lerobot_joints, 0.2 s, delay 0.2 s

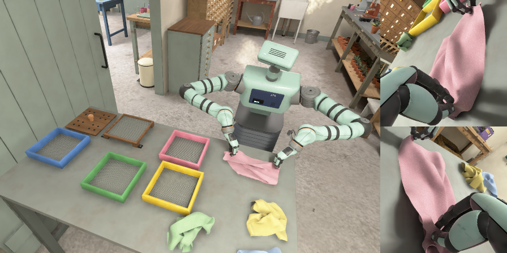R joints 88 68 -64 115 89 -66 49, 557 -114 34, 1 0 -100, 75 67 1, 0, tips 13 34 103, 18 47 105, 3 47 104. L joints 89 69 -66 115 90 -65 48, 556 119 34, 0 0 -100, -74 67 0, 0, tips 13 -37 102, 18 -47 105, 3 -45 104. Torso joints 111. Base. Camera 1404 -91 858, -74 -22 -63, -32 94 4
{"right_j1.pos": 88.1, "right_j2.pos": 68.0, "right_j3.pos": -64.2, "right_j4.pos": 115.3, "right_j5.pos": 89.1, "right_j6.pos": -65.9, "right_j7.pos": 48.9, "right_grip.pos": 0, "right_thumb_x.pos": 13.2, "right_thumb_y.pos": 33.9, "right_thumb_z.pos": 103.1, "right_index_x.pos": 17.5, "right_index_y.pos": 46.7, "right_index_z.pos": 104.7, "right_middle_x.pos": 3.2, "right_middle_y.pos": 47.0, "right_middle_z.pos": 104.2, "left_j1.pos": 88.9, "left_j2.pos": 69.2, "left_j3.pos": -65.5, "left_j4.pos": 115.3, "left_j5.pos": 90.5, "left_j6.pos": -64.7, "left_j7.pos": 47.6, "left_grip.pos": 0, "left_thumb_x.pos": 12.7, "left_thumb_y.pos": -36.6, "left_thumb_z.pos": 102.4, "left_index_x.pos": 17.9, "left_index_y.pos": -46.7, "left_index_z.pos": 104.7, "left_middle_x.pos": 3.2, "left_middle_y.pos": -44.8, "left_middle_z.pos": 103.6, "t1.pos": 110.5, "forward.pos": 0.0, "left.pos": 0.0, "turn_left.pos": 0.0}

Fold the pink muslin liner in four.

{"right_j1.pos": 87.5, "right_j2.pos": 68.4, "right_j3.pos": -64.3, "right_j4.pos": 116.3, "right_j5.pos": 88.4, "right_j6.pos": -65.7, "right_j7.pos": 49.5, "right_grip.pos": 0, "right_thumb_x.pos": 14.2, "right_thumb_y.pos": 43.5, "right_thumb_z.pos": 99.3, "right_index_x.pos": 17.1, "right_index_y.pos": 40.2, "right_index_z.pos": 102.3, "right_middle_x.pos": 3.6, "right_middle_y.pos": 45.2, "right_middle_z.pos": 103.2, "left_j1.pos": 88.3, "left_j2.pos": 69.3, "left_j3.pos": -65.7, "left_j4.pos": 116.3, "left_j5.pos": 89.4, "left_j6.pos": -64.5, "left_j7.pos": 48.5, "left_grip.pos": 0, "left_thumb_x.pos": 14.0, "left_thumb_y.pos": -43.5, "left_thumb_z.pos": 99.4, "left_index_x.pos": 17.6, "left_index_y.pos": -39.2, "left_index_z.pos": 101.9, "left_middle_x.pos": 3.3, "left_middle_y.pos": -44.6, "left_middle_z.pos": 103.1, "t1.pos": 110.5, "forward.pos": 0.0, "left.pos": 0.1, "turn_left.pos": 0.0}
